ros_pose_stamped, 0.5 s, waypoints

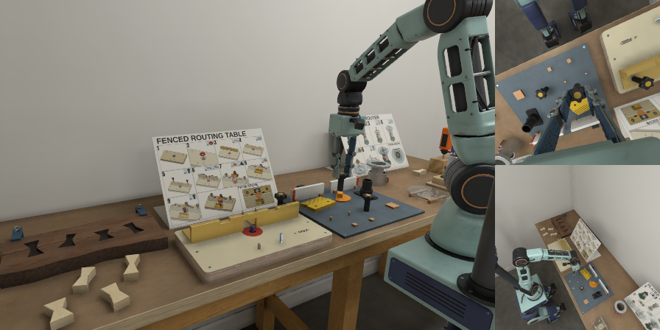R 427 -31 165, 1 0 -100, 14 99 0, 33. Base. Camera -291 760 474, 82 -50 -28, -51 -86 2
pose: {position: {x: 0.4273, y: -0.0307, z: 0.1649}, orientation: {x: 0.068, y: 0.998, z: -0.002, w: 0.004}}
gripper: {position: 0.0333}
base: {forward: 0.0000, left: 0.0000, turn_left: 0.000}

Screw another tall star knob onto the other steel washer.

pose: {position: {x: 0.4445, y: 0.0876, z: 0.1797}, orientation: {x: -0.411, y: 0.912, z: 0.001, w: 0.004}}
gripper: {position: 0.0000}
base: {forward: 0.0000, left: 0.0001, turn_left: 0.000}
